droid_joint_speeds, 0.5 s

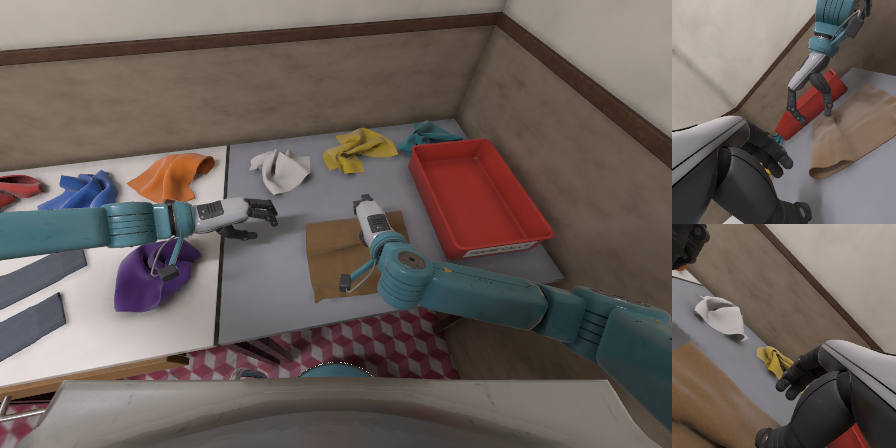R joints 39 31 -76 121 -23 -76 75, 458 -59 63, 44 6 -90, 88 14 44, 45, tips 15 17 124, 21 77 125, 4 77 125. L joints 85 65 -116 112 23 10 38, 437 159 83, 23 -41 -88, -38 80 -47, 40, tips 15 -19 124, 21 -74 125, 4 -75 125. Torso joints 293. Base. Head 0 57. Camera 143 0 555, 54 0 -84, 0 -100 0

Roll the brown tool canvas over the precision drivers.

[-0.12, 0.02, -0.04, -0.08, -0.14, 0.10, 0.11, 0.53, 0.000, 0.000, 0.000, 0.000, 0.000, 0.000, 0.000, 0.000, 0.000, 0.00, 0.00, 0.00, 0.00, 0.00, 0.00, 0.00, 0.58, 0.000, 0.000, 0.000, 0.000, 0.000, 0.000, 0.000, 0.000, 0.000, 0.000, 0.000, 0.000, 0.000, 0.00, 0.00]
